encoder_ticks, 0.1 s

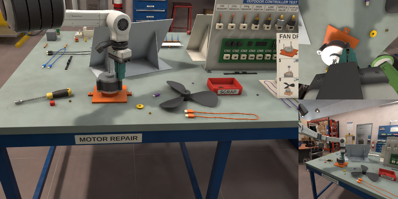R joints -40 73 96 92 -73 -85 -13, 794 -79 990, -1 0 -100, -65 -76 1, 9. Torso joints 566. Base. Camera -211 -298 1479, 86 8 -51, 11 -99 4
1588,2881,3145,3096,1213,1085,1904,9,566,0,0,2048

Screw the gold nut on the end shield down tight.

1593,2908,3172,3096,1190,1117,2209,0,565,0,0,2048
